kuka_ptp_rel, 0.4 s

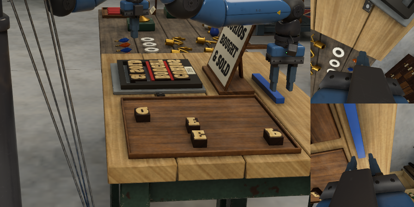R joints 11 36 54 0 -90 -77, 630 -325 50, 0 0 -100, 91 -41 0, 38. L joints 11 12 97 0 -109 -109, 495 299 81, 0 0 -100, -99 13 0, 0. Torso joints 739. Base. Camera -422 -1330 536, 49 79 -36, 85 -52 2

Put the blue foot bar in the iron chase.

R: PTP_REL {A1 -0.65, A2 0.53, A3 -4.99, A4 0.01, A5 4.45, A6 0.14}
L: PTP_REL {A1 -0.01, A2 -0.08, A3 0.16, A4 0.00, A5 -0.05, A6 0.01}
